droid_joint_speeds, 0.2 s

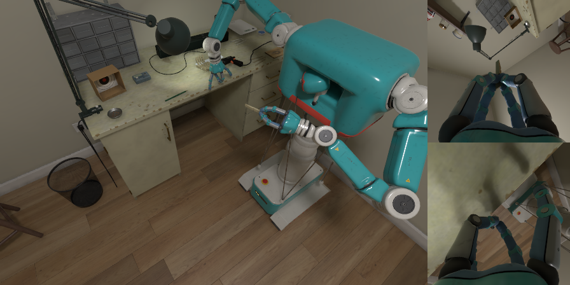R joints 16 113 -51 121 107 -55 -79, 230 -500 775, -19 13 -97, -1 99 13, 0, tips 0 -8 120, 75 0 121, 0 2 120, -75 0 122. L joints 39 39 -48 134 8 -28 50, 401 -15 994, 48 -87 7, -4 -10 -99, 3, tips 0 8 123, 5 0 122, 0 -9 123, -5 0 123. Torso joints 355. Camera 881 372 1540, -37 -52 -77, -82 57 1

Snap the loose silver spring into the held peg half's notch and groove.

[-0.12, 0.39, -0.26, 0.29, 0.01, 1.08, 0.13, 1.00, 0.000, 0.000, 0.000, 0.000, 0.000, 0.000, 0.000, 0.000, 0.000, 0.000, 0.000, 0.000, 0.00, 0.00, 0.00, -0.01, 0.00, 0.00, 0.00, 1.00, 0.000, 0.000, 0.000, 0.000, 0.000, 0.000, 0.000, 0.000, 0.000, 0.000, 0.000, 0.000, 0.000]
